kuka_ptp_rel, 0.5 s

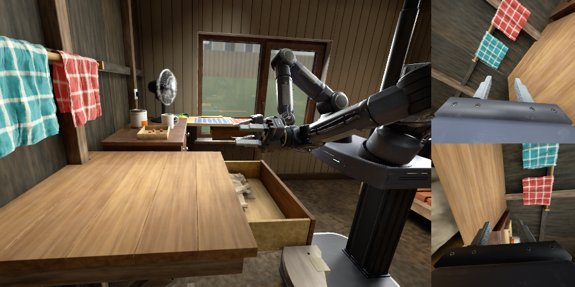R joints -7 55 12 120 -158 74 58, 573 -78 952, 97 -1 -25, 25 -1 97, 57. L joints 37 63 45 117 -10 -75 -119, 615 179 1004, 100 2 2, 3 -47 -88, 51. Torso joints 527. Base. Camera 761 783 1156, -10 -95 -28, -99 10 4

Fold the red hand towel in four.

R: PTP_REL {A1 -11.31, A2 7.63, A3 -15.09, A4 -7.82, A5 -5.11, A6 12.89, A7 13.20}
R: GRIP(56.7)
L: PTP_REL {A1 -4.69, A2 4.48, A3 -6.97, A4 -5.19, A5 -11.28, A6 -9.76, A7 -5.53}
L: GRIP(55.5)
SET_torso({t1 -0.9})
